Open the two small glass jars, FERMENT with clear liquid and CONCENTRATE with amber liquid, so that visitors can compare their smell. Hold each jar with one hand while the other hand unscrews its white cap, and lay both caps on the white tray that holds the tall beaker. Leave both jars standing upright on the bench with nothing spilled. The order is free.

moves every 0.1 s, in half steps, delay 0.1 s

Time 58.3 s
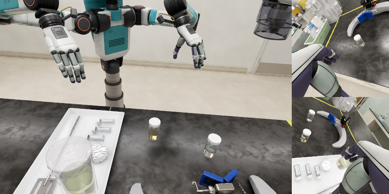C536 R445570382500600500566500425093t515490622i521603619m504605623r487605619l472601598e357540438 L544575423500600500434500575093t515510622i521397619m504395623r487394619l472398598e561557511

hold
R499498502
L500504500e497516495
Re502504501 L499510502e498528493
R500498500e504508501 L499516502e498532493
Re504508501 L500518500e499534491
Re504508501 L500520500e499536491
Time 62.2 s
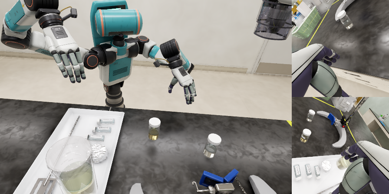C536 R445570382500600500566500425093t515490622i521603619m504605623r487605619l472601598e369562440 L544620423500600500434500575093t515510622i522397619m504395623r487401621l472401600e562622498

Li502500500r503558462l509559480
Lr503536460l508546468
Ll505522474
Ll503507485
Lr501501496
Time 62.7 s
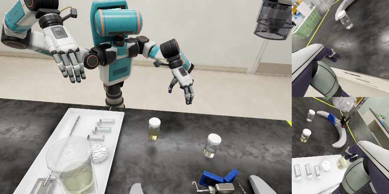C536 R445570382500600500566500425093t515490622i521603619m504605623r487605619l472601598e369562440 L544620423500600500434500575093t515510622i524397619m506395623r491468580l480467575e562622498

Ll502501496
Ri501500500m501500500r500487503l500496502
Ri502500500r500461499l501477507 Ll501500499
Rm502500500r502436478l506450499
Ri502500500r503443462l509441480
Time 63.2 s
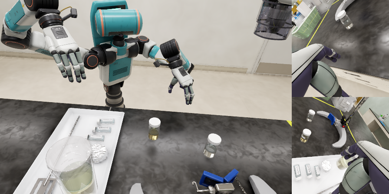C536 R445570382500600500566500425093t515490622i523603619m505605623r487580622l472589604e369562440 L544620423500600500434500575093t515510622i524397619m506395623r492469578l482468571e562622498

Rr503465461l508454468
Rr502487475l505478474
Rr501496490
Rl502498496
R497500501r500499498l502499497
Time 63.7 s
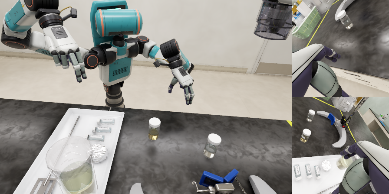C536 R445570382500600500566500425093t515490622i524603619m506605623r491532580l480533575e369562440 L544620423500600500434500575093t515510622i524397619m506395623r492469578l482468571e562622498

R492502500501502498500
R483504495501504498500
R475508492501506496500l501500499
R468514488504508495500l501500499e482520505
R460518486504510495500e479524506
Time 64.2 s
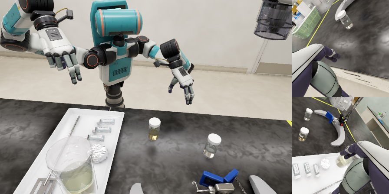C536 R441572381502600501563499422093t515490622i524603619m506605623r491531578l481532572e367565440 L544620423500600500434500575093t515510622i524397619m506395623r492469578l482468571e562622498

R457522484504510493500e476532503
R457528484507512492500l501501499e475540501
R457534483507512492500e475546499
R460542481507510492500e476552495 L500500500
R465548483509510490500l501500500e480556492
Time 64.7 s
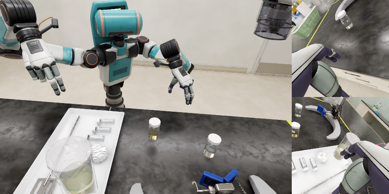C536 R429581376512599507554499416093t515490622i524603619m506605623r491531578l481533571e359578440 L544620423500600500434500575093t515510622i524397619m506395623r492469578l482468571e562622498

R474552483511508491500e485560487
R486556483511506491500e490562484
R501558484511504491500e498562479
R515556486511502493500e509560469
R529554488510498495500e517558465
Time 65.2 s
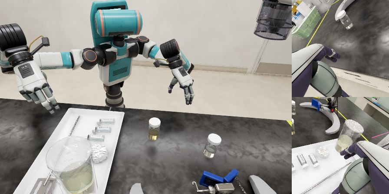C536 R427596371521596516550504413093t515490622i524603619m506605623r491531578l481532571e358595434 L544620423500600500434500575093t515510622i524397619m506395623r492469578l482468571e562622498

R544548493508496496500e522552463
R556540494505494497500
R568532498504492499500e541538456 Le500502500
R575526502501490503500e545530455
R584512507497488503500e552518453
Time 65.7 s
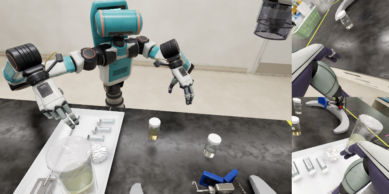C536 R440606370522595522554507416093t515490622i524603619m506605623r491531578l481532571e365605426 L544621422500600500434500575093t515510622i524397619m506395623r492469578l482468571e562622498

R585504510496488505500e553508458
R582496513494490506500e554498462
R580488519491490508500e555488465
R575484521489490507500e551482470
R569480519489490509500e550476474
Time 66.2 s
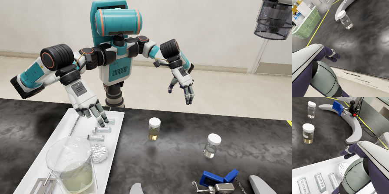C536 R463606373514597519563506422093t515490622i524603619m506605623r491531578l481532571e380607414 L544621423500600500434500575093t515510622i524397619m506395623r492469578l482468571e562622498

R561478519487492509500e549472477
R554474521487494509500e541470483
R548476521487494509500e535468488
R541478517487496507500e530470490
R531480516488496505500e525476493
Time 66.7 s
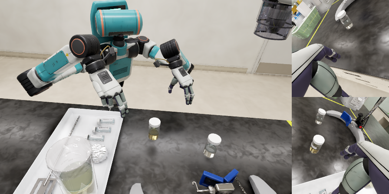C536 R478600378504600508567503426093t515490622i524603619m506605623r491531578l481532571e392599409 L544620422500600500434500575093t515510622i524397619m506395623r492469578l482468571e562622498

R523484513490498505500e520478496 Le500500500
R520486510492498504500e515480498
R512490508495498503500
R505494504
R501496503
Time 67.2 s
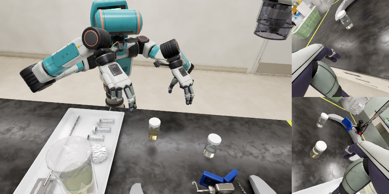C536 R484597381500600500569500427093t515490622i524603619m506605623r491531578l481532571e398593408 L544620423500600500434500575093t515510622i524397619m506395623r492469578l482468571e562622498

hold
hold
hold
hold
R509498499t500502500i500499501m500498500 L510496486492496504500t500498500i500501501m500502500e510492507
R521494498t500506500i500495502m500494500 L523494472484492510500t500494500i500505502m500506500e516488515
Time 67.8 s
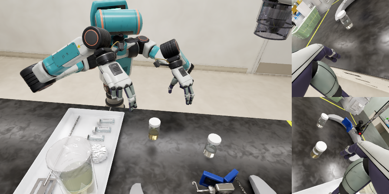C536 R484596381500600500569500427093t515490622i524603619m506605623r491531578l481532571e398593408 L544620422499600499434500575093t515510622i524397619m506395623r492469578l482468571e562622498

R534490498t500509500i500492502m500491500 L539494456476490518500t500491500i500508502m500509500e519488520
R540488498t500511500i500490503m500489500 L545492443468486522500t500495500i500505501m500505500e515498519
R547488496t500511500i500490502m500489500 L551492436465484525500t500495500i500503501m500505500e505514510
R554486494497502501500t500511500m500489500 L555492431463484526500t500497500i500501501m500503500e496526501
R561484494t500511500i500492501m500489500 L555492429461482526500i500503501e492528498
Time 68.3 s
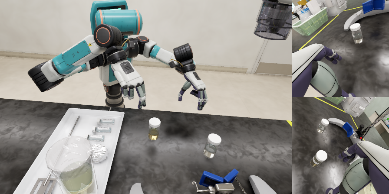C536 R496593379500600500568500427070t515505622i524590623m506590623r491531578l481532571e410590406 L557618404481593469424505564082t515501622i524404621m506404623r492469578l482468571e565622501

R563482494t500509500i500492501m500495500 L555494431461482526500
R563484494i500493500m500495500 L553494429461482526500
R563484494m500497500 L552498428461482526500
R558484495t500498500e555478506 L544506432461482526500
R554484494t500499500i500499500 L534518437461482526500
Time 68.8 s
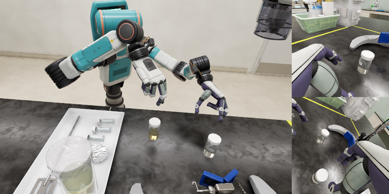C536 R513589377499600500568500427053t515514622i524581623m506581623r491531578l481532571e427584406 L571617384468570436413505549079t515500622i524406622m506405623r492469578l482468571e560629498

R547486496i500497500m500498499 L519532445463482524500
R539490497t501512498i499492500m500492499r500500497l501500498 L506546454466484521500
R530492497t500501500i500499500m500499500r500501500l501500500 L496544465474486517500
R521492498i500502500m500502500 L490534478481490513500
R510496501r500500501 L495518490
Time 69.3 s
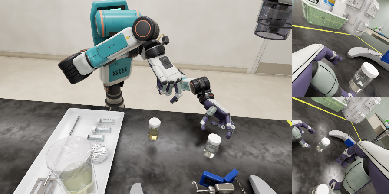C536 R523587376499600500568500427044t516518622i524577623m506577623r491531577l482532570e436581408 L573625372468545417407500537079t515499622i524406622m506405623r492469578l482468571e553639495

R504498501 L499506497496498501500
L500498500498500499500
hold
hold
L493502487t500499500i500501500m500502500
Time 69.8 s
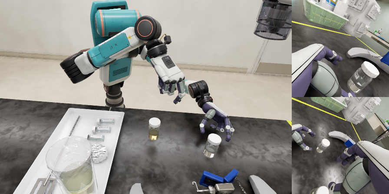C536 R524586376500600499568500427052t515514622i524580623m506581622r491531578l482532570e438581408 L573627371468542415407500536079t515499622i524406622m506405623r492469578l482468571e551642495

L485504472t500496500i500504501m500505500
L478508457t500496500
L475508446t500496500i500506501m500505500e472466462
L474508442t500496500i500506500m500505500e474452461
L477504445m501505500e476444461
